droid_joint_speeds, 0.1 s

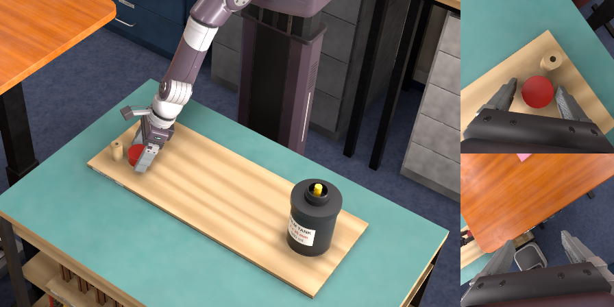R joints 71 -1 29 120 45 29 93, 238 -463 1184, 38 -6 -92, -37 -92 -9, 94. L joints -18 62 57 36 70 12 84, 514 -4 852, 28 -29 -91, -73 -69 0, 79. Torso joints 895. Base. Camera 1538 908 2212, -60 -38 -70, -57 82 5

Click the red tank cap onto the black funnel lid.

[0.00, 0.00, 0.00, 0.00, 0.00, 0.00, 0.00, 0.00, 0.00, 0.00, 0.00, 0.00, 0.00, 0.00, 0.00, 0.53, 0.000, 0.000, 0.000, 0.00]
